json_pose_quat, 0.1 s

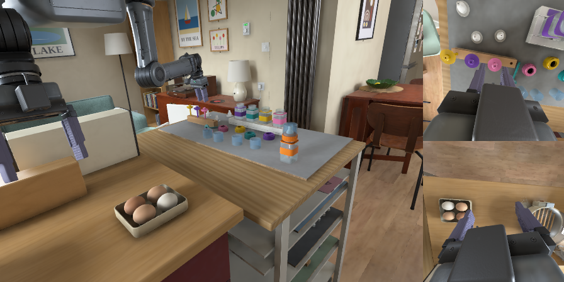R 385 -342 279, 33 -9 -94, -2 -100 9, 94. L 29 607 157, 5 20 -98, 97 -23 0, 36. Base. Camera 804 -491 436, -52 77 -37, 84 53 -7
{"right": {"position": [0.385, -0.342, 0.279], "rotation": [0.046, 0.985, 0.000, 0.168], "gripper": 0.094}, "left": {"position": [0.029, 0.607, 0.157], "rotation": [0.062, -0.780, -0.618, -0.079], "gripper": 0.036}, "base": [0.000, 0.000, 0.000]}

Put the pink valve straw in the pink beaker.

{"left": {"position": [0.031, 0.606, 0.149]}}
